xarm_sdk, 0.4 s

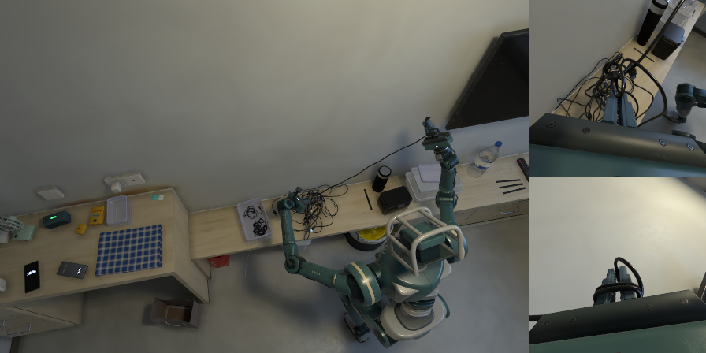R 477 -319 758, 72 27 64, -50 -44 75, 9. L 591 181 243, 16 -73 -67, -97 -22 0, 5. Base. Camera -151 631 1998, 48 -15 -86, -40 -91 -7
right.set_servo_cartesian([477.4, -319.1, 758.3, 49.4, -10.4, 119.2])
right.set_gripper_position(67)
left.set_servo_cartesian([590.7, 180.9, 243.2, 179.6, -48.1, -76.8])
left.set_gripper_position(37)
base.move(0.0, 0.0, 0.0)

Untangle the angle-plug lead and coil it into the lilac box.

right.set_servo_cartesian([474.9, -327.8, 765.3, 49.6, -10.3, 119.1])
right.set_gripper_position(0)
left.set_servo_cartesian([590.6, 181.5, 243.5, 179.8, -48.2, -77.0])
left.set_gripper_position(0)
base.move(0.0, 0.1, 0.0)
